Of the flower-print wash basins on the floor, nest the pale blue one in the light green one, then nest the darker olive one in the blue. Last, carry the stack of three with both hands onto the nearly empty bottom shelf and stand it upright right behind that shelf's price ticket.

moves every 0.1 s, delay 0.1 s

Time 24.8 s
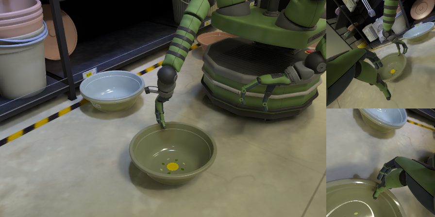C532 R499696538508594467477534591041t515516646i523570644m506572643e544570589 L585649501465594500594535499080t515506644i523412644m506412644e674523505

Rt500499500i500495500m500496500
Ri500495500m500496500
Ri500495500m500496500
Ri500495500m500496500
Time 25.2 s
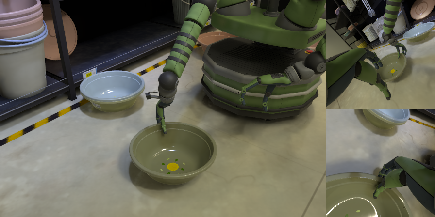C532 R500700535508594467477534591034t515516646i523564644m506567643e544577590 L585649501465594500594535499080t515506644i523412644m506412644e674523505

Ri500495500m500496500
Ri500495500m500496500
Ri500495500m500496500
Ri500495500m500496500
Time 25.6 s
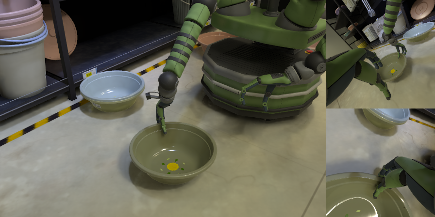C532 R500700535508594467477534591029t515516646i523558644m506562643e544577590 L585649501465594500594535499080t515506644i523412644m506412644e674523505

Ri500495500m500496500
Ri500495500m500496500
Ri500495500m500496500
Ri500495500m500496500
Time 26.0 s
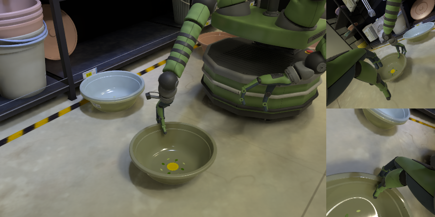C532 R500700535508594467477534591023t515516646i523552644m506557643e544577590 L585649501465594500594535499080t515506644i523412644m506412644e674523505

Ri500495500m500496500
Ri500496500m500496500
R500497500m501496500
R501487502m501496500
